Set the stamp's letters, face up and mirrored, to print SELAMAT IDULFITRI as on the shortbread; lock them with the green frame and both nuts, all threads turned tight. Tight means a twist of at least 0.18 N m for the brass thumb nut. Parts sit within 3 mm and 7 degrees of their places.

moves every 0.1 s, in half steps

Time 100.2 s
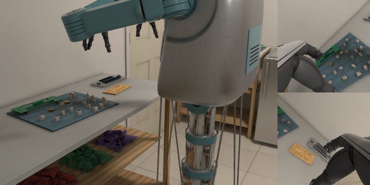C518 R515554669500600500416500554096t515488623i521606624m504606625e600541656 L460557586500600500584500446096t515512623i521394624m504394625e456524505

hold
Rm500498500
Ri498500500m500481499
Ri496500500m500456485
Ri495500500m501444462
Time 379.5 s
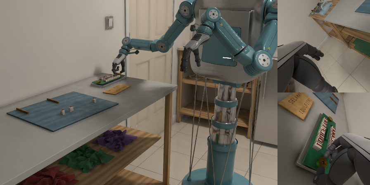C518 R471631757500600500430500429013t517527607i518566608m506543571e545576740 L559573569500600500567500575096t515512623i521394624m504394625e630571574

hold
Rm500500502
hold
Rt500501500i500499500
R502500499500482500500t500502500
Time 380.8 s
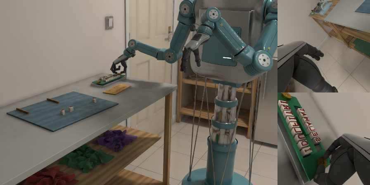C518 R472630757501600500400501508009t517530607i518564608m506543568e556590722 L559573569500600500567500575096t515512623i521394624m504394625e630571574

R502502499500620503500e467518373
R502502499500594503500m500500497
R502502499500546500500
hold
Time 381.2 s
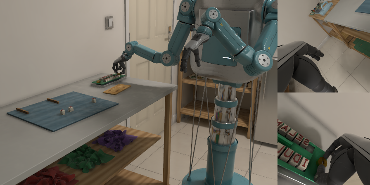C518 R472630757500600500425500566009t517530607i518564608m506543565e551592703 L559573569500600500567500575096t515512623i521394624m504394625e630571574

R500502500m500501498
hold
R500502500500514500500t501504498i501496498m500500499
R500502500500538500500t499500500i500499500m500499501
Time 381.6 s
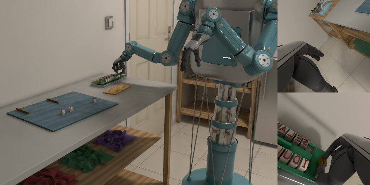C518 R472630757500600500430500572010t517529607i518564608m506544563e550592702 L559573569500600500567500575096t515512623i521394624m504394625e630571574

R500502500500516500500t500499500i500501500
R499502498500452500500t500498500i500502500
R498502501500402500500i500502500
R500500503500384500500
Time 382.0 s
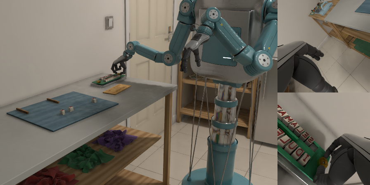C518 R472631757501600500408501539012t517528606i518566608m506543564e553592709 L559573569500600500567500575096t515512623i521394624m504394625e630571574

R498498501500380500500
R497498500498380501500e498460615
R497498500498382501500m500500502
R497498500498382501500m500500504
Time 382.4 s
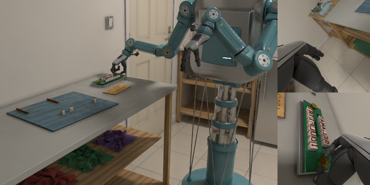C518 R471631757501600501411501454013t517527607i518567608m506543565e554585733 L559573569500600500567500575096t515512623i521394624m504394625e630571574

R498496501498408501500
R498494501497454503500
Rm500500503
Rm500500504
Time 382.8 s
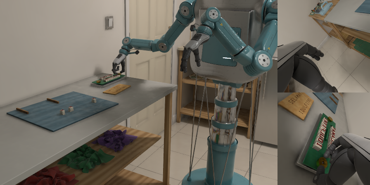C518 R471630757500600500430500429013t517527607i518567608m506543569e546576741 L559573569500600500567500575096t515512623i521394624m504394625e630571574

R500500500500500500500m500500505
hold
R500500500502486499500t501503500i500498500m500501503
R500502500502462499500t500503499i500497499m500501501
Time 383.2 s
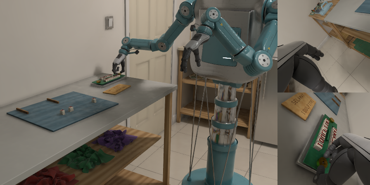C518 R471630757500600501436501423011t517528606i518566608m506543574e545575742 L559573569500600500567500575096t515512623i521394624m504394625e630571574

R498502501500482500500t500502500i500498500
R498502501500544500500e534536479
R500502500500592500500t500504498i501496498m500500498
R503500500500612500500t501507497i501493497m500500497
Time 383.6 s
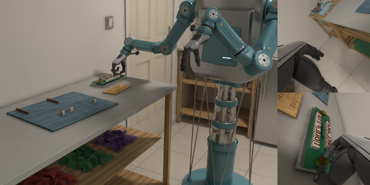C518 R471631757501600501418501443010t517529606i518565607m506544574e550580738 L559573569500600500567500575096t515512623i521394624m504394625e630571574

R502500499500616500500t501508497i501493497m500500497e556566415
R502500499500618503500t501508497i501492497m500500497
R502500499500620503500m500500497e502542382
R502500499501620502500m500500497
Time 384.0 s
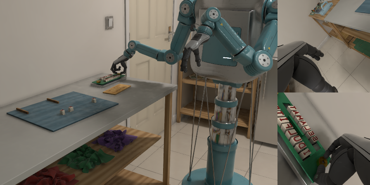C518 R472631757501600500407501536010t517530606i518564608m506544569e557591718 L559573569500600500567500575096t515512623i521394624m504394625e630571574

R500500497501602502500m500500497
R499498498501556502500
R499498498500518500500t502508497m500500497
hold
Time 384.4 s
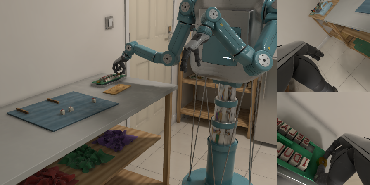C518 R472631757501600500425500566010t517530606i518564608m506544566e551592704 L559573569500600500567500575096t515512623i521394624m504394625e630571574

Rm500500497
R499500498501510502500t501504498i501496498m500500499
R499500498501534502500t500501500i500499500m500500501
R499500498500526500500t500499500i500501500m500500502
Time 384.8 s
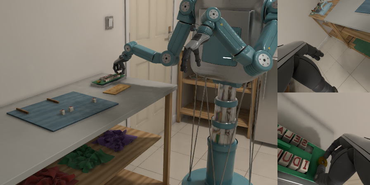C518 R472631757500600500434500576010t517529606i517565608m506544565e550592701 L559573569500600500567500575096t515512623i521394624m504394625e630571574

R497500500500466500500t500498500i500502500
R498502501500408500500t500498500
R500500503500386500500
R500500503499382498500e526476623
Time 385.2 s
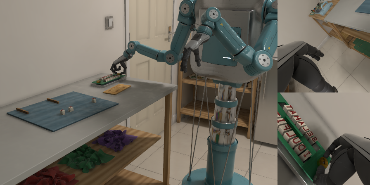C518 R472631757501600501402501521013t517527606i518566608m506544566e556592716 L559573569500600500567500575096t515512623i521394624m504394625e630571574

R498500501499382498500
R497498500498382501500i500501500m500500501e472444603
R500498500498382501500m500500503
R500496500497400503500
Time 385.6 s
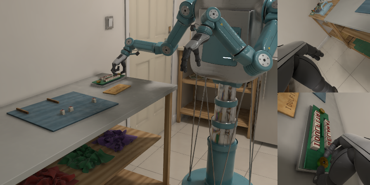C518 R471631757500600501420501440013t517527606i518567608m506544568e552581738 L559573569500600500567500575096t515512623i521394624m504394625e630571574

R498496501497444500500
Rm500500503
Rm500500504
Rm500500504
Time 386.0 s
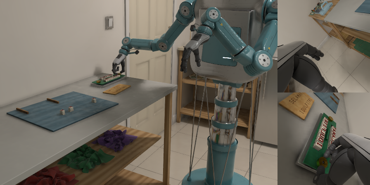C518 R471631757501600500430501428013t517527606i518567608m506544571e546575742 L559573569500600500567500575096t515512623i521394624m504394625e630571574

R500500500498492501500t501505500i500495500m500500504
R499500498498468501500t501502499i500498499m500500502
Rt501500500i500499500
R499500498500530500500t500500499i500498499
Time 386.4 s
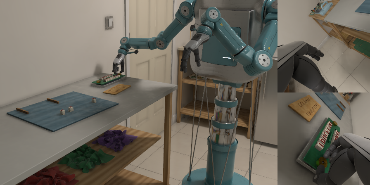C518 R471631757500600500438500421011t518528606i518565608m506544574e542572743 L559573569500600500567500575096t515512623i521394624m504394625e630571574

R500502500500584500500t500504498i501495498m500500498e573570459
R503500500500610500500t500507498i501493497m500500497
R503500500500618500500t501504499i501496498m500500497e562570418
R502500499498618501500t501504499i501495498m500500497
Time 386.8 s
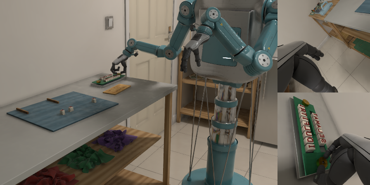C518 R471631757501600500402501478010t517529606i518564608m507544571e556586732 L559573569500600500567500575096t515512623i521394624m504394625e630571574

R502500499500618503500t501505498m500500497e509546387
R502500499501620502500i501494497m500500497
R500500497500610500500t501507498i501492497m500500497
R500498497500566500500
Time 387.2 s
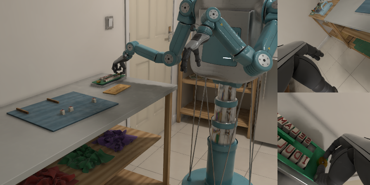C518 R472631757500600499422500563010t517529606i517565608m507544567e554593708 L559573569500600500567500575096t515512623i521394624m504394625e630571574

R499498498501524502500t501508497i502491496m500500497
hold
R499500498
R499500498500506500500t501506498i501493497m500500499
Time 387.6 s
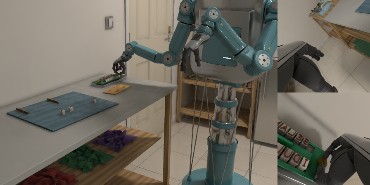C518 R472631757499600500426500567010t517529606i518564608m507544565e552593705 L559573569500600500567500575096t515512623i521394624m504394625e630571574

R499500498500528500500t500502499i500498499m500500501
R499500498500532500500t500499500i500501500
R499502498500478500500t500498500i500502500
R497502500500418500500t500497501i500502500
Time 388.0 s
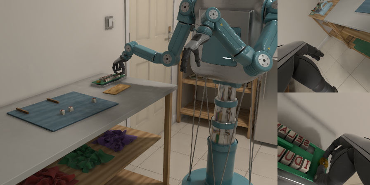C518 R471631756500600500423500563012t517528606i518566608m507544566e551592704 L559573569500600500567500575096t515512623i521394624m504394625e630571574

R500500503500390500500t500498500
R500498503500382500500e531476623
R500500500500382500500i500501500
R499500498498382501500m500500502e478446603
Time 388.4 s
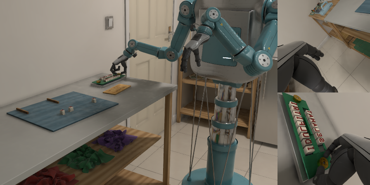C518 R471631757501600501401501483014t517527606i518567609m507544566e558588728 L559573569500600500567500575096t515512623i521394624m504394625e630571574

R498498501498382501500m500500505
R498496501498392501500i499500499m500500506
R498496501498436501500
R500498500498478501500
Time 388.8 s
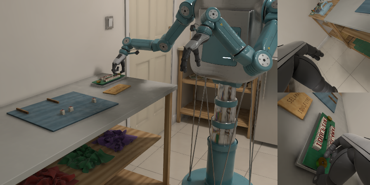C518 R471631757499600500429500429014t517527606i517567608m507544572e547576742 L559573569500600500567500575096t515512623i521394624m504394625e630571574

Rm500500502
hold
R498500501500494500500t500503500i500497500m500500502
R498500501502472499500t501505500i501495500
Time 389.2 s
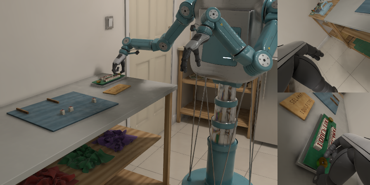C518 R471631757499600500433499426012t517528606i517566608m507544574e547575743 L559573569500600500567500575096t515512623i521394624m504394625e630571574

R500498500500468497500
R500500500500518497500t500499500i500500499
R500502500502574499500t500503498i500497498m500500498e565560468
R503502500500606500500m500500497
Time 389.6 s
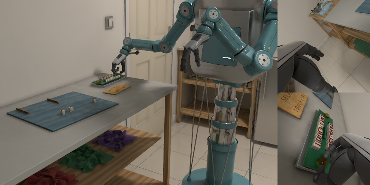C518 R471631757501600501417501444010t517528606i518564607m507544573e549577741 L559573569500600500567500575096t515512623i521394624m504394625e630571574

R501500502500616500500m500500497e570572427
R501500502501618502500t501504499m500500497
R502500499501620502500i501495499m500500497e517550394
R502500499501620502500t500505498i501495498m500500497
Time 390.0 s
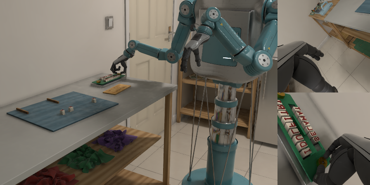C518 R472631757501600500404501528010t517529606i518565608m507544569e558590723 L559573569500600500567500575096t515512623i521394624m504394625e630571574

R500500500501614502500t500506498i501494498m500500497
R500500500501576502500
R500500500501530502500t501507497i501492497m500500497
hold
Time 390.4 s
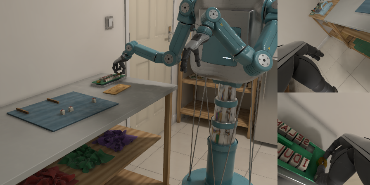C518 R472630757500600500425500566010t517529606i517564608m507544566e553592708 L559573569500600500567500575096t515512623i521394624m504394625e630571574

Rt501508497m500501498
R499500498500502500500t500505498i501495498
R499500498500510500500t500502499i500498499m499500500
R499502498500512500500t500499500i500501500m500499501
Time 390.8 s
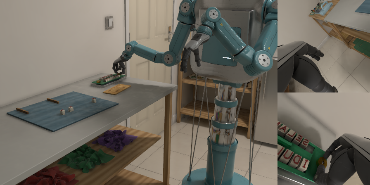C518 R472630757500600500428500569010t517529606i517565608m506544565e553592707 L559573569500600500567500575096t515512623i521394624m504394625e630571574

R498502501500470500500t500498500
R498502501500416500500t500497501i500502500
R500500503500388500500t500498500i500502500e538484612
R498500501499382498500
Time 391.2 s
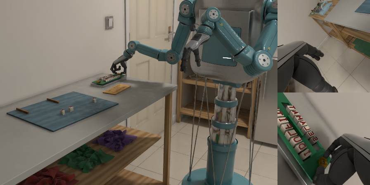C518 R472631757501600500404501527013t517527607i517566608m507544566e558591720 L559573569500600500567500575096t515512623i521394624m504394625e630571574

R497500500497382500500
R499498498498382501500i500501500m500500501e463440592
R500498500498382501500m500500504
R500498500498388501500m500500506
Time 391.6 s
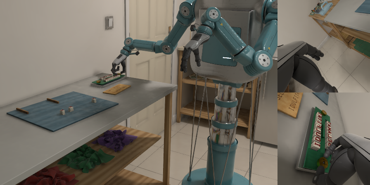C518 R471631757501600501424501435014t517526606i517568608m507543568e552579741 L559573569500600500567500575096t515512623i521394624m504394625e630571574

R498496501498426501500
Rm500500503
Rm500500502
Rm500500502
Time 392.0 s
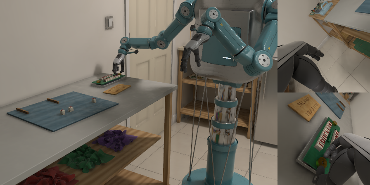C518 R471630757500600500440500420014t517526606i517568608m507543573e543571745 L559573569500600500567500575096t515512623i521394624m504394625e630571574

Rt500502500i500497499m500500502
R500502500499502498500t500505500i500494499
R502502499499506498500
R502502499500518500500i500495500
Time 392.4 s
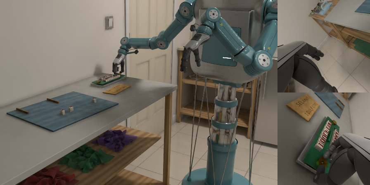C518 R471631757501600500437500422010t517529607i518564608m507543574e544572744 L559573569500600500567500575096t515512623i521394624m504394625e630571574

R503502500500532500500t501502499i501497499m500500499
R501502502500538500500i501497498m500500498
R501502502500540500500t502505498i501495497m500500497
R503502500500540500500t501505498
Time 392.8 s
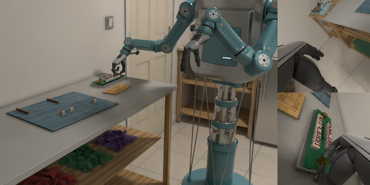C518 R471631757500600500420500439010t517529606i518564608m507543572e551577742 L559573569500600500567500575096t515512623i521394624m504394625e630571574

R502502499500540500500t501505498i501494497m500500498e528530474
R502502499500540500500
R502502499500540500500t501506498i501492497m500500498
R502502499500540500500
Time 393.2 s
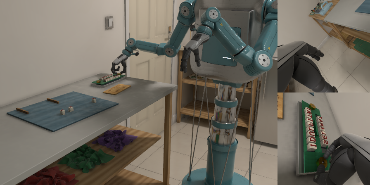C518 R471631757500600500405500469009t517529606i518564608m507543570e556583737 L559573569500600500567500575096t515512623i521394624m504394625e630571574

R502502499500540500500t501507497i501491496m500500498
R502502499500540500500
R500502500500540500500t501508497i502490496
R502502499500538500500
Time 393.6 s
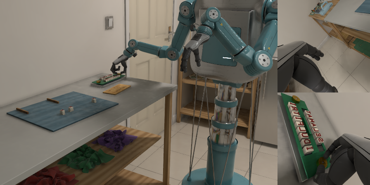C518 R472631757500600500400500498009t517529606i518564608m507543568e560587731 L559573569500600500567500575096t515512623i521394624m504394625e630571574

R502502499502538499500t501510496i502489495m500501499
R502502499502540499500
R502502499500540500500t501511495i502488494m500501498
R502502499500540500500
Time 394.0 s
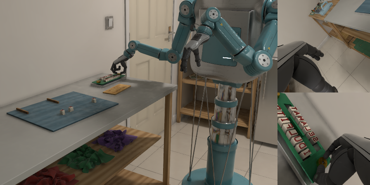C518 R472631757500600500404500527010t517529606i518564608m507544567e560590724 L559573569500600500567500575096t515512623i521394624m504394625e630571574

R502502499500540500500t501512495i502487493e487512451
R502502499500540500500
R502502499502538499500t502513494i503486492m500500499
R500502500502524499500
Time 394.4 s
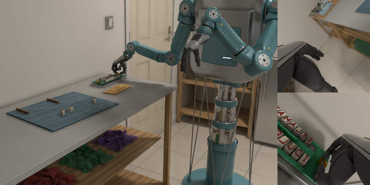C518 R472631757500600500415500552010t517529606i518564608m507545566e557592714 L559573569500600500567500575096t515512623i521394624m504394625e630571574

Rt502514494i503485492m500500499
R500502500500502500500
Rt502515493i503484491m500500499
Rt501513494i502487493
